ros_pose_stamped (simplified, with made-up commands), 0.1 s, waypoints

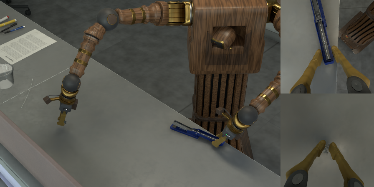R 410 -725 48, 3 -34 -94, -100 -8 -1, 12. L 510 -68 21, -24 -44 -87, -87 49 0, 26. Camera 1771 -291 1298, -77 -5 -63, -3 100 -4
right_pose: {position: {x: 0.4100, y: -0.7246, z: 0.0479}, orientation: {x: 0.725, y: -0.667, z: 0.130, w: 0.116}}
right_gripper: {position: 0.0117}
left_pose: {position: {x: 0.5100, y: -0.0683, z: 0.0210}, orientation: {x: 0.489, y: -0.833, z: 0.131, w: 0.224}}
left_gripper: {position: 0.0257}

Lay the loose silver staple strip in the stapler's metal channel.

right_pose: {position: {x: 0.4132, y: -0.6718, z: 0.0585}, orientation: {x: 0.806, y: -0.566, z: 0.141, w: 0.101}}
right_gripper: {position: 0.0097}
left_pose: {position: {x: 0.5102, y: -0.0684, z: 0.0208}, orientation: {x: 0.489, y: -0.833, z: 0.129, w: 0.225}}
left_gripper: {position: 0.0211}
